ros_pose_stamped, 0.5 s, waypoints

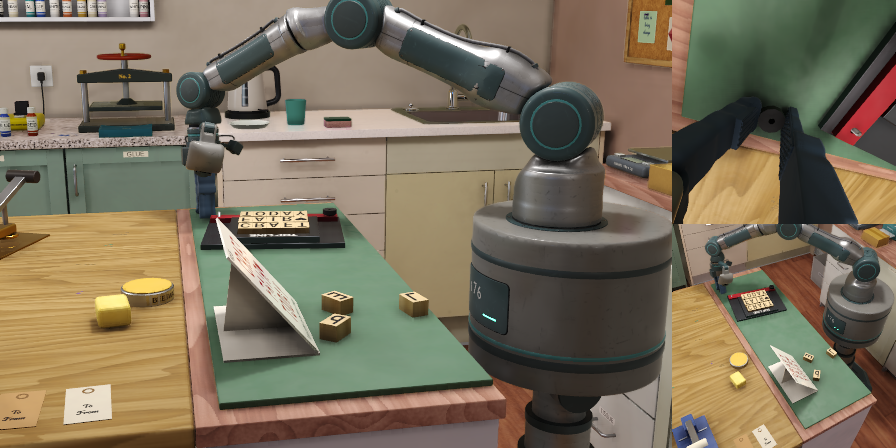R 579 -446 24, 0 12 -99, 0 99 12, 26. Base. Camera 817 1267 429, -28 -93 -24, -96 29 0
pose: {position: {x: 0.5789, y: -0.4460, z: 0.0238}, orientation: {x: 0.003, y: 0.998, z: 0.061, w: 0.002}}
gripper: {position: 0.0261}
base: {forward: 0.0000, left: 0.0000, turn_left: 0.000}

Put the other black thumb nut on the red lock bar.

pose: {position: {x: 0.5754, y: -0.4383, z: 0.0697}, orientation: {x: -0.118, y: 0.991, z: 0.061, w: -0.006}}
gripper: {position: 0.0201}
base: {forward: 0.0000, left: -0.0001, turn_left: 0.000}
